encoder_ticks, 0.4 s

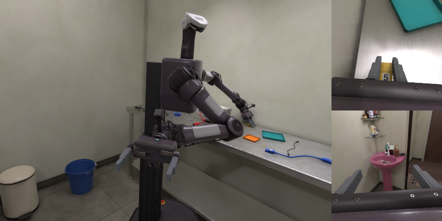R joints 52 -4 124 134 -40 -36 153, 82 -686 257, 2 -100 -7, -100 -2 2, 110. L joints 76 69 -120 50 -8 44 -107, 561 577 18, 56 -36 -75, -53 -85 0, 23. Torso joints 773. Base. Camera 218 -1055 506, -23 94 -26, 96 26 6
2636,2001,3454,3567,1597,1643,3793,110,2914,2831,678,2614,1959,2547,833,23,773,0,0,2048

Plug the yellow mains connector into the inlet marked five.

2635,2002,3454,3567,1597,1643,3793,110,2931,2839,672,2626,1946,2544,827,0,773,0,0,2048
